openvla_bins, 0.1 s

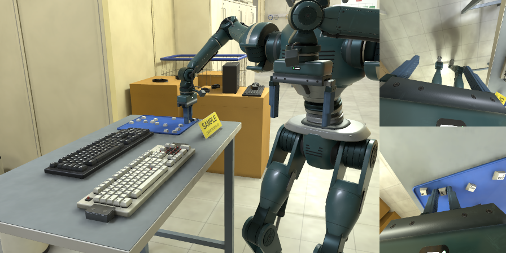R -7 -29 1565, 3 96 27, -44 26 -86, 23. L 239 -23 747, 3 96 28, -72 -17 67, 110. Base. Camera 419, -3 -96 -28

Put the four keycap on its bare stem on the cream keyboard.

128 128 128 128 128 128 32 128 128 128 128 128 128 255 128 128 128
